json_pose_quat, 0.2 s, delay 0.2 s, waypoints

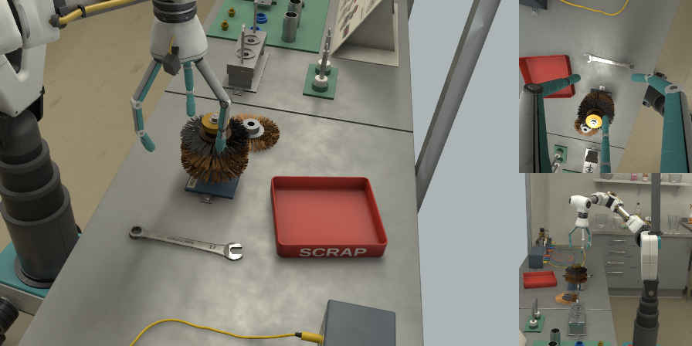R 468 -107 217, 7 -1 -100, -98 19 -7, 113, tips 0 -62 200, 55 31 200, -55 31 200. Base. Camera 764 -742 767, -19 72 -67, 95 32 7
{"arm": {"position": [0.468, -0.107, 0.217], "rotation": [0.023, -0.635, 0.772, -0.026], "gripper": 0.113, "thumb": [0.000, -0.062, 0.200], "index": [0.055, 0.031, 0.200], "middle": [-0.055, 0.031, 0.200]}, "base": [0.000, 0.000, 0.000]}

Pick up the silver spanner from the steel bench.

{"arm": {"position": [0.478, -0.136, 0.147], "rotation": [0.057, -0.912, 0.405, -0.026], "gripper": 0.076, "thumb": [0.000, -0.042, 0.200], "index": [0.038, 0.022, 0.200], "middle": [-0.038, 0.022, 0.200]}, "base": [0.001, 0.000, 0.000]}
